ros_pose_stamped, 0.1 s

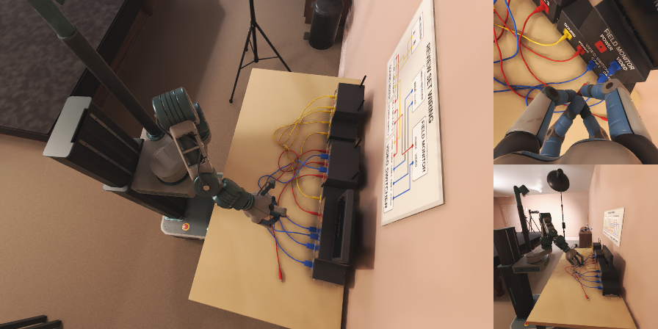R 504 -160 137, 58 -4 -81, -6 -100 0, 2, tips 0 -10 158, 25 0 156, 0 11 157, 8 0 143. Base. Camera 506 -336 1064, -13 36 -92, 99 11 -10
pose: {position: {x: 0.5044, y: -0.1598, z: 0.1370}, orientation: {x: 0.951, y: -0.029, z: 0.307, w: 0.009}}
gripper: {position: 0.0020}
thumb: {thumb_x: 0.0000, thumb_y: -0.0103, thumb_z: 0.1578}
index: {index_x: 0.0249, index_y: 0.0000, index_z: 0.1559}
middle: {middle_x: 0.0000, middle_y: 0.0108, middle_z: 0.1571}
ring: {ring_x: 0.0080, ring_y: 0.0000, ring_z: 0.1425}
base: {forward: 0.0000, left: 0.0000, turn_left: 0.000}

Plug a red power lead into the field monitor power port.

pose: {position: {x: 0.5350, y: -0.1437, z: 0.1288}, orientation: {x: 0.944, y: -0.023, z: 0.330, w: 0.005}}
gripper: {position: 0.0005}
thumb: {thumb_x: 0.0000, thumb_y: -0.0037, thumb_z: 0.1546}
index: {index_x: 0.0238, index_y: 0.0000, index_z: 0.1552}
middle: {middle_x: 0.0000, middle_y: 0.0025, middle_z: 0.1521}
ring: {ring_x: 0.0073, ring_y: 0.0000, ring_z: 0.1432}
